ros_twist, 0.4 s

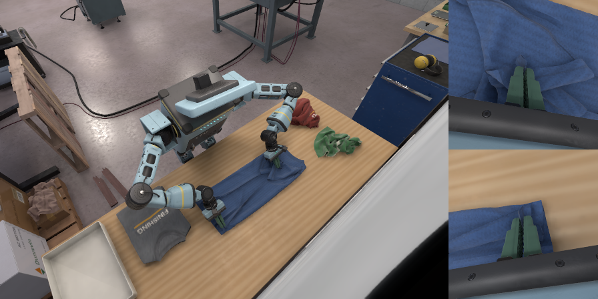R 523 -236 27, 65 -1 -76, 0 -100 0, 4. L 461 245 37, 50 1 -87, 1 -100 -1, 3. Base. Camera 864 -454 1207, -48 36 -80, 63 78 -3

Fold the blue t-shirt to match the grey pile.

right_twist: {linear: {x: -0.006, y: 0.002, z: 0.002}, angular: {x: 0.00, y: 0.02, z: 0.00}}
right_gripper: {position: 0.040}
left_twist: {linear: {x: -0.006, y: 0.001, z: 0.001}, angular: {x: -0.02, y: -0.01, z: 0.00}}
left_gripper: {position: 0.040}
cmd_vel: {linear: {x: 0.000, y: 0.000}, angular: {z: 0.000}}
